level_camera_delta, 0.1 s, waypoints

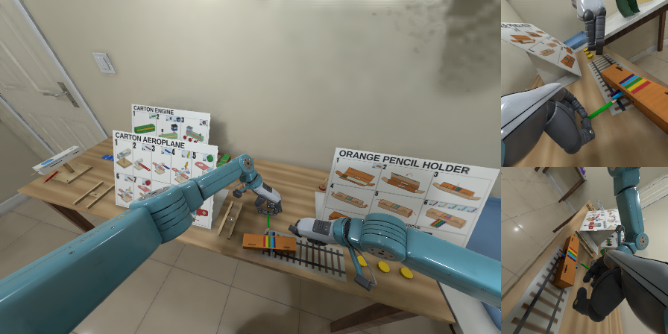R 164 495 241, 4 96 27, -89 -9 45, 5, tips 17 33 106, 18 62 108, 6 43 74. L 68 551 355, -2 98 -21, -100 0 8, 0, tips 18 -37 106, 19 -53 108, 6 -45 63. Base. Head 3 41. Camera 570, 0 66 75, 100 0 0

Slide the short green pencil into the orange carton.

R467522508514467488501t500500500i500499500m500500500 L502508497499502500500t500495497i501505497m500501501 B500501500 E501500
